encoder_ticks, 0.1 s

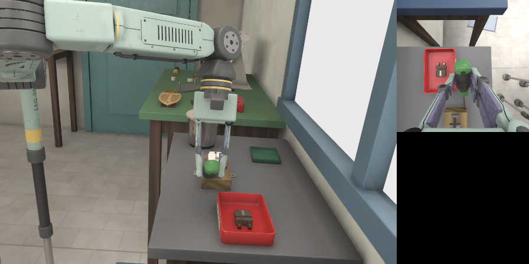R joints 49 109 -90 109 -87 96 130, 716 -25 822, 11 -32 -94, -95 -31 0, 30. Torso joints 546. Base. Camera 879 -623 1123, -29 89 -35, 94 33 6
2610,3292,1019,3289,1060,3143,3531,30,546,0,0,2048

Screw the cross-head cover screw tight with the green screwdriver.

2611,3290,1085,3267,1147,3152,3523,24,546,0,0,2048
